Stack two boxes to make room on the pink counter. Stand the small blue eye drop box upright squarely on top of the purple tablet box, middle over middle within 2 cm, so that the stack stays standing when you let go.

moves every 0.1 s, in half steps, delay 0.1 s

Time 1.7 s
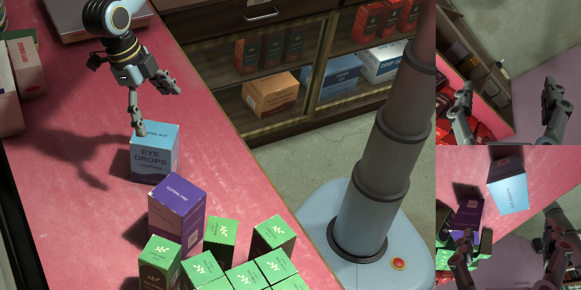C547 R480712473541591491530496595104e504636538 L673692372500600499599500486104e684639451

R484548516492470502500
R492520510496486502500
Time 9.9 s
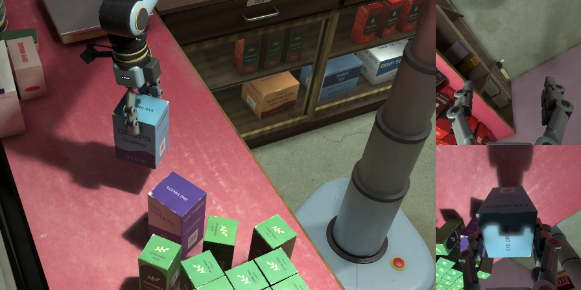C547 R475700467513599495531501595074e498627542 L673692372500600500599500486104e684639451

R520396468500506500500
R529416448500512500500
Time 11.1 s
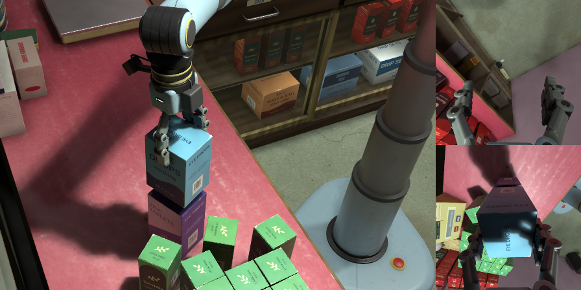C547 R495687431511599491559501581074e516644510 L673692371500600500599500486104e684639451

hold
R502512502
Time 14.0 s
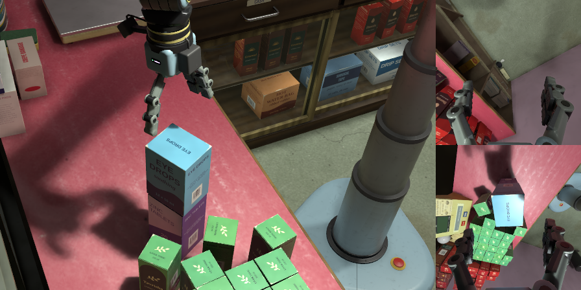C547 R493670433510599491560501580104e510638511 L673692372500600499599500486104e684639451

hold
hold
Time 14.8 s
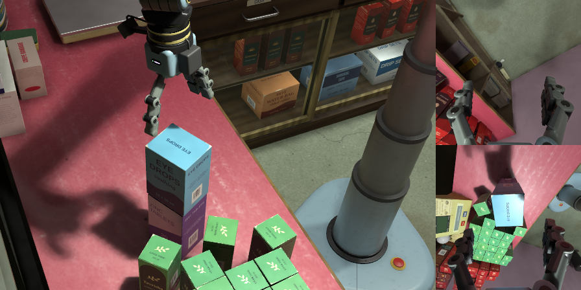C547 R493670433510599491560501580104e510638511 L673692372500600499599500486104e684639451

done
